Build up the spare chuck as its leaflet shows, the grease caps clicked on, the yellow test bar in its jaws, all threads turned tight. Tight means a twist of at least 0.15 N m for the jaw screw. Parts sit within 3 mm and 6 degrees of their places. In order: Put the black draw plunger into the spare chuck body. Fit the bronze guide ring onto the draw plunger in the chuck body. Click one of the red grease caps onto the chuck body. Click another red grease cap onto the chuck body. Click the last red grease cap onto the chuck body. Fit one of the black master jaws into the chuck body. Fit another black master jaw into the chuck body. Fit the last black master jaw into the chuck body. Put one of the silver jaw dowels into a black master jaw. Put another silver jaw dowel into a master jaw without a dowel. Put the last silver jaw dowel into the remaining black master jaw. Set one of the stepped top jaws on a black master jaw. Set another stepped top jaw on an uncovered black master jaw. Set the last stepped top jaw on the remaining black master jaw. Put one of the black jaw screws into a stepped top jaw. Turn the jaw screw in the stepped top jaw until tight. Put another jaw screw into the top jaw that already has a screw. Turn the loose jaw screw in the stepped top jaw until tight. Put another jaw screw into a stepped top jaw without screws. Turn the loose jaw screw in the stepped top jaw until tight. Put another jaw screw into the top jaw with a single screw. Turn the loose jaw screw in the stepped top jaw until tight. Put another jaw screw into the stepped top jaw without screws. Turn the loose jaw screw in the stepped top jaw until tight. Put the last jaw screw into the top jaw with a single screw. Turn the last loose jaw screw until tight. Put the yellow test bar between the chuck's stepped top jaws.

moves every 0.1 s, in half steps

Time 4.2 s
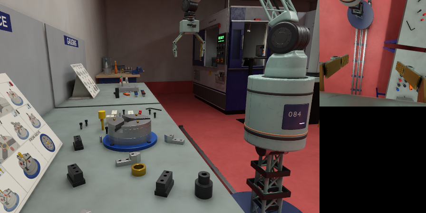C513 R553500644500600500401500485176e606336573

R500500500500500500460
R499500491500502500460
R496502477500502500460
R489504451500506500460
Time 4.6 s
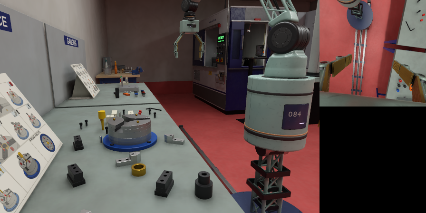C513 R553500641500600500401500486152e606336572

R483506424500508500460
R480506404500512500460
R478508392500512500460
R477508390498514499460
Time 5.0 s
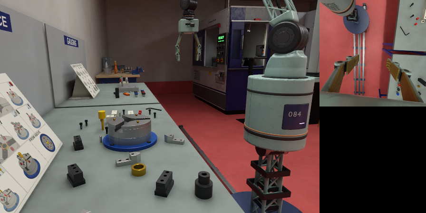C513 R548502620500600502400500494104e605332562

R475510389497514501460
R475510389497514501460
R478508388496512500460
R478508388496512500500
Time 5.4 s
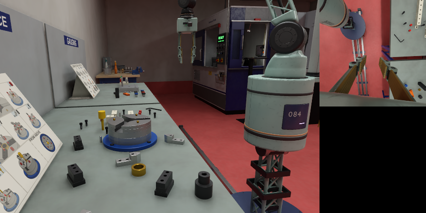C513 R544503597501600502400501504047e604329551

R478510388495514502500
R476510387495514502500
R475510389495514502500
R477510390493512502500
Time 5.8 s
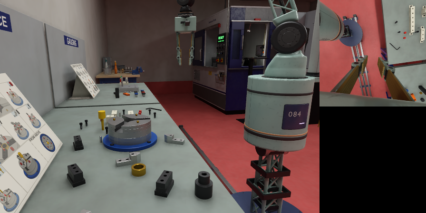C513 R539506574501600503401500515043e602328540

R479510386493512502500
R476510387495514502500
R476510387495514502500
R478510388493512502500
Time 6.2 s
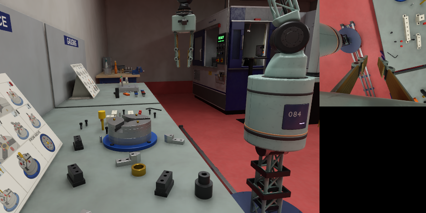C513 R534508551500600503403500524043e600327530

R478510388493512502500
R476510387493514502500
R476510387493514502500
R475510389493514502500
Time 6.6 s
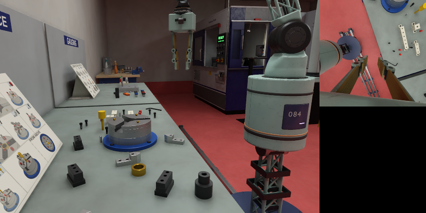C513 R529510528500600503406499534043e596328520

R474510386493514502500
R476510387493514502500
R476512387494512500500
R476512387494512500500
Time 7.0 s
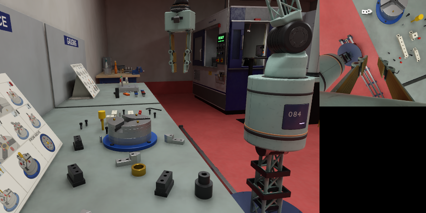C513 R524512504501600503410499543043e591329509

R474512386493514502500
R476510387493514502500
R476510387493514502500
R474512386493512502500
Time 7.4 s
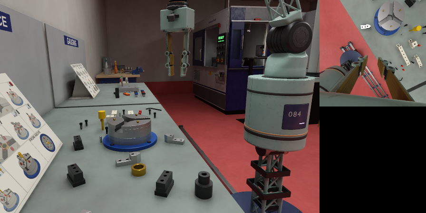C513 R519514481500600503415499552043e586332497

R476512387494512500500
R476512387494514500500
R476512387493514502500
R476512387493514502500
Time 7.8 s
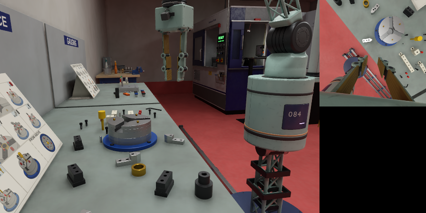C513 R515516458500600502420499560043e580337485

R474512386496512500500
R474512386496512500500
R475512385495514502500
R476512387493514502500
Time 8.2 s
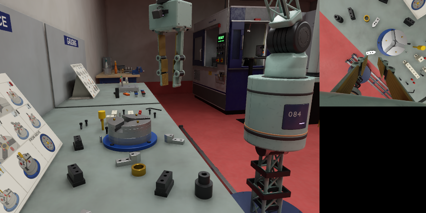C513 R510519435500600503426498568043e576342471

R476514387494514500500
R474516386496514500500
R474516386495512502500
R476514392495512502500
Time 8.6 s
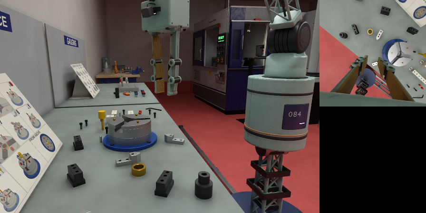C513 R505522411500600502433499574043e571350458

R476516398495512502500
R481516417496510500500
R486514443496506500500
R492508471
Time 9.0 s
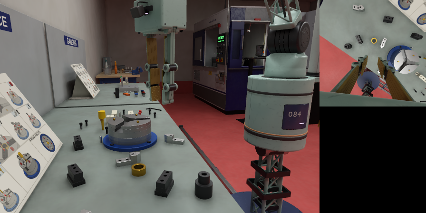C513 R502524396501600502438499579043e568357447

R496504490495502502500
hold
R499500502497500501500
hold
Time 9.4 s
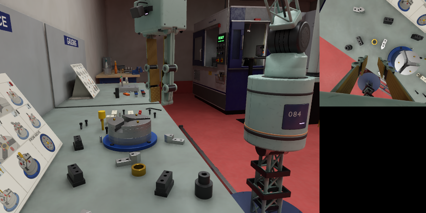C513 R502525396500600500439500579043e568357447

hold
hold
hold
R506508490
R514516475
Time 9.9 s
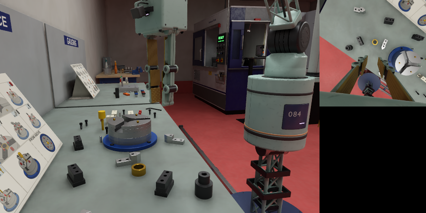C513 R503526395500600500438500579043e568357447

R529532454
R542544437
R552556424
R554560418
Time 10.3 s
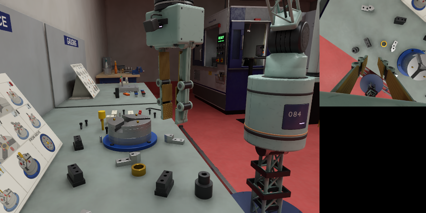C513 R511535381500600501439499579043e569363437

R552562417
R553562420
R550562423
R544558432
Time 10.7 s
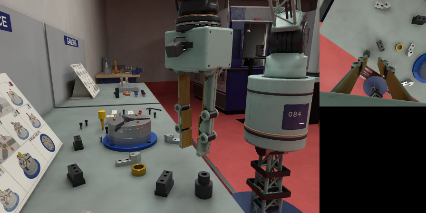C513 R522548365500600502438499579043e571372422

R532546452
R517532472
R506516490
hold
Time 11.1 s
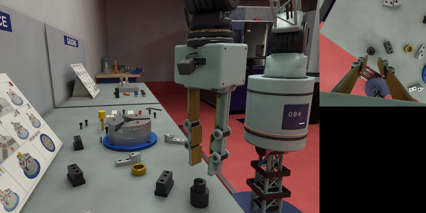C513 R526554359500600501438499579043e572377415

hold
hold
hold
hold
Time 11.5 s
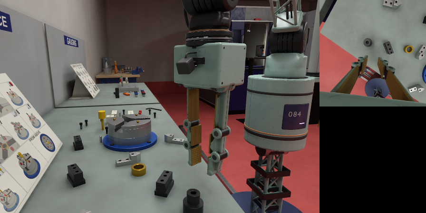C513 R526554359500600500438500579043e572377416

hold
R494500487
R487500473
R476500452
R470500441
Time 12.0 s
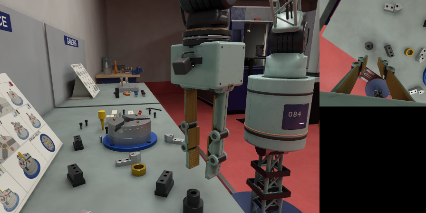C513 R523554354500600500438500579043e571380414

R472502446
R481502462
R491500484
R498500495
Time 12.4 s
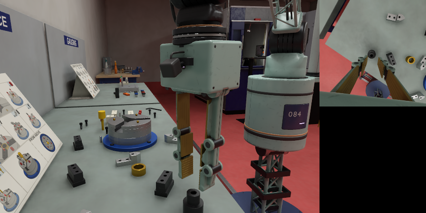C513 R519554346501600501438499579043e569385410

hold
hold
hold
hold
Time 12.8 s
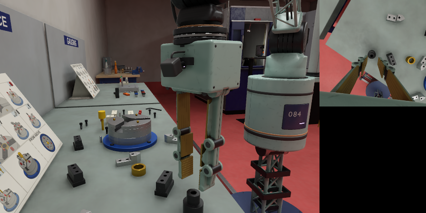C513 R519554346500600500438500579043e570385410

hold
R497510497
R493518495
R493526495
R496526499
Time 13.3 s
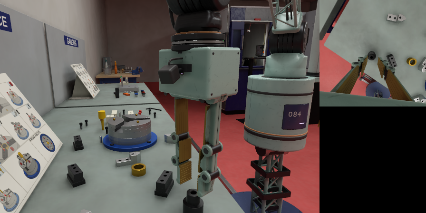C513 R518557345500600500438500579043e568387409

R500520500
R500512500
hold
R500500500500500500473
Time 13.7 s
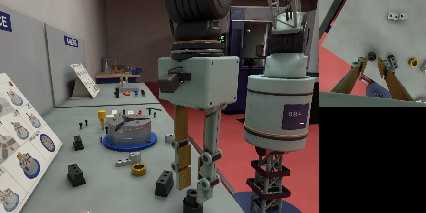C513 R518560345500600500438500579043e568389408

hold
hold
hold
hold
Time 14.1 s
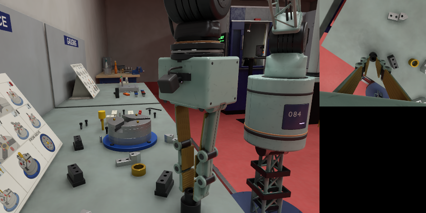C513 R518560345500600500438500579025e568389408

hold
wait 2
R499488502
R497474507
R489456528
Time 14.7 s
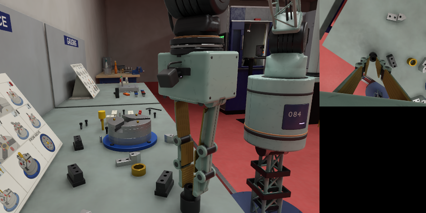C513 R517557346500600500438500579025e568388409

R478446549
R466446570498500499500
R460450585
R457460593
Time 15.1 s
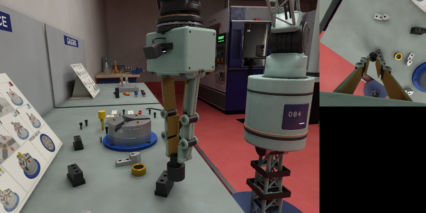C513 R510547361500600498438501579025e566377420

R455464596
R455466596
R455468596
R455472596
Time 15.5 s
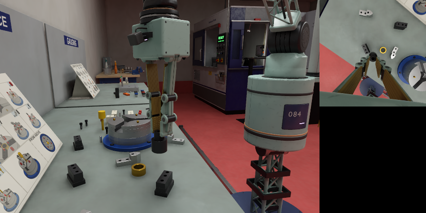C513 R501540382500600498438502579025e562370434

R455476598
R453476597
R455476598
R455480598
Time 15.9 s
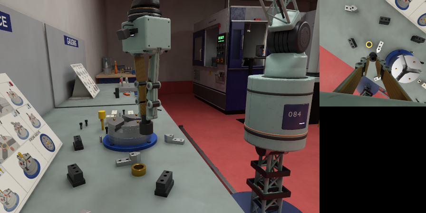C513 R492536402501600498438502579025e558365447

R455480598
R453484597
R454486600
R454490600
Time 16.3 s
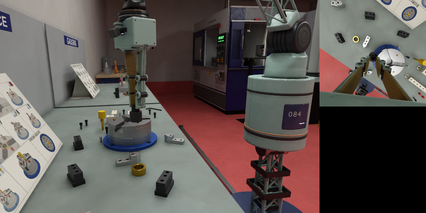C513 R482533423501600499438502579025e553362460

R454492600
R457500593
R461506581
R473514556
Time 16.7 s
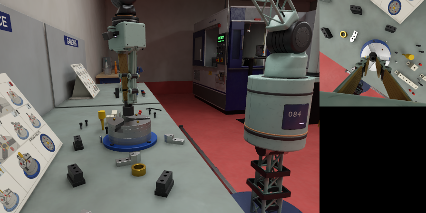C513 R473534441501600498438502579025e548362471

R486516531
R496512511
hold
hold
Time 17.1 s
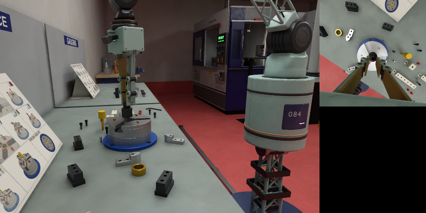C513 R472536444500600500438500579025e546364472

hold
hold
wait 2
R507496505
R514496508
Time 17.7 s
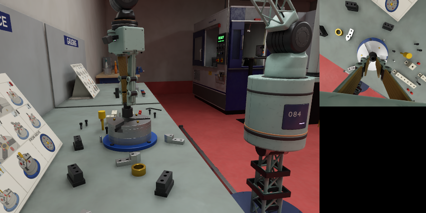C513 R473536444500600500438500579025e546363472

R512496507
hold
hold
hold
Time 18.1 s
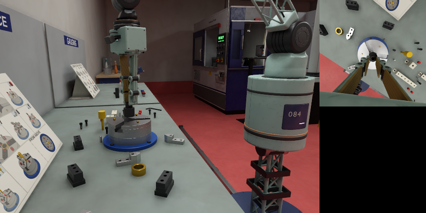C513 R474536445500600500438500579025e547362473

hold
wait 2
R500506500
R500516500
R500524500
